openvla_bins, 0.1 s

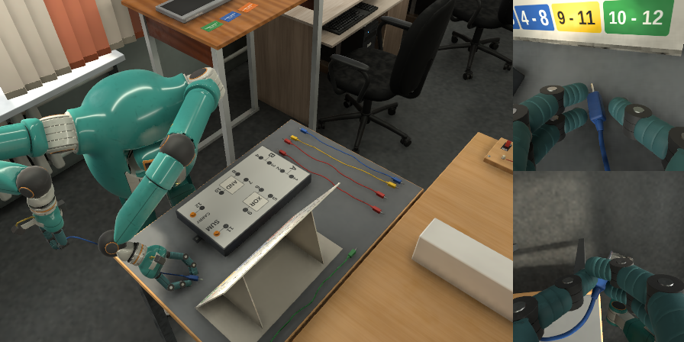R -520 188 1159, -9 70 71, -72 -54 44, 0, tips 0 -9 145, 12 -2 143, -12 12 147. L -191 300 1249, 82 46 35, -35 87 -34, 16, tips 0 17 146, 12 -17 147, -12 -17 147. Base. Camera 1109, -5 -70 -71

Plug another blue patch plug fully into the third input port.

128 128 128 128 128 128 0 128 128 128 128 128 128 128 128 128 128 128 128 128 128 128 31 128 127 128 128 130 128 128 130 128 128 128 128
